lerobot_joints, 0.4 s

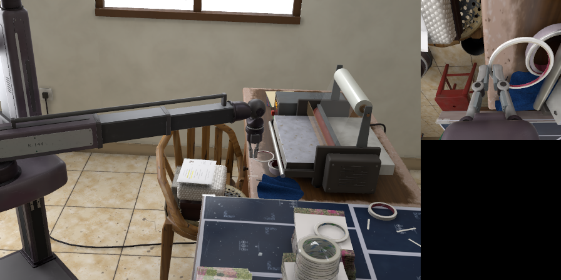R joints -70 215 219 0 -89 111, 370 860 37, 0 2 -100, 66 75 2, 5. Torso joints 452. Camera 1534 -419 976, -66 60 -46, 66 75 3
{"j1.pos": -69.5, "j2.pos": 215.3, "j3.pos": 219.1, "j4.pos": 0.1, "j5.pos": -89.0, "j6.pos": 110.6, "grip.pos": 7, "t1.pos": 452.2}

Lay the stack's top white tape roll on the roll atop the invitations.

{"j1.pos": -69.5, "j2.pos": 215.4, "j3.pos": 219.2, "j4.pos": 0.1, "j5.pos": -89.0, "j6.pos": 110.7, "grip.pos": 0, "t1.pos": 500.6}
